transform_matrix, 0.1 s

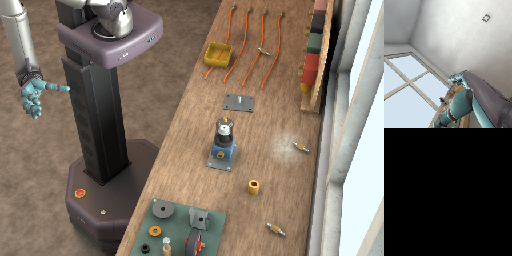R 198 -354 248, 96 22 16, 18 -96 23, 96, tips 15 -12 123, 21 106 124, 4 106 125, -13 107 122, -28 104 102. Base. Camera 1180 -890 1179, -46 54 -71, 75 66 1
matrix: -0.206 0.184 0.961 0.198 0.191 -0.956 0.224 -0.354 0.960 0.230 0.162 0.248; gripper: 0.096; thumb: 0.015 -0.012 0.123; index: 0.021 0.106 0.124; middle: 0.004 0.106 0.125; ring: -0.013 0.107 0.122; little: -0.028 0.104 0.102
base: 0.000 0.000 0.000

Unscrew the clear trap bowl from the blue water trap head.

matrix: -0.205 0.185 0.961 0.199 0.192 -0.955 0.225 -0.355 0.960 0.230 0.161 0.247
base: 0.019 -0.049 0.053
